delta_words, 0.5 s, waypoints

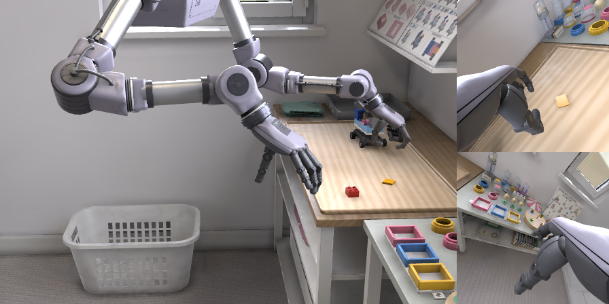R 115 477 1154, 0 100 0, 95 0 -31, 96, tips 15 -12 123, 26 105 124, 5 106 125, -16 106 122, -40 102 103. L 489 629 1774, 0 100 0, -95 0 33, 23, tips 16 -20 108, 23 -73 109, 5 -43 74, -11 -40 66, -27 -37 60. Base. Camera 732, 0 34 94, 100 1 0

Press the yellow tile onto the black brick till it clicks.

R right 0 tipaway 0t500500500 L down 42 near 50 cw 4 open 1t500501500i500500500m500500500r500500501l500500500
